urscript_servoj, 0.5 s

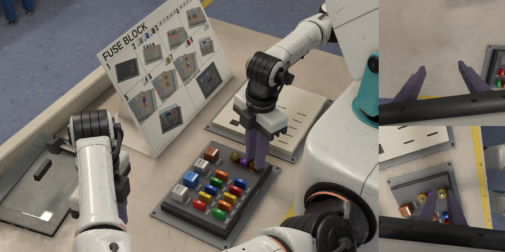R joints 85 31 -84 122 -92 95 -162, 339 -83 47, 0 0 -100, -96 29 0, 23. L joints 135 67 -124 113 -72 91 60, 391 334 146, 0 -1 -100, 32 -95 0, 80. Torso joints 301. Base. Camera -100 726 953, 46 -59 -66, -79 -62 0
servoj([1.4805, 0.5361, -1.4706, 2.1319, -1.6053, 1.6576, -2.8233]) # right
rq_move(209) # right
servoj([2.3592, 1.1680, -2.1690, 1.9779, -1.2491, 1.5887, 1.0461]) # left
rq_move(95) # left
set_torso([0.301])
set_base([0.000, 0.000, 0.0000])

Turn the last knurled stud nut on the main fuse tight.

servoj([1.4800, 0.5361, -1.4661, 2.1314, -1.6029, 1.6612, -1.9862]) # right
rq_move(255) # right
servoj([2.3612, 1.1676, -2.1678, 1.9767, -1.2470, 1.5914, 1.0455]) # left
set_torso([0.300])
set_base([0.000, 0.000, -0.0002])
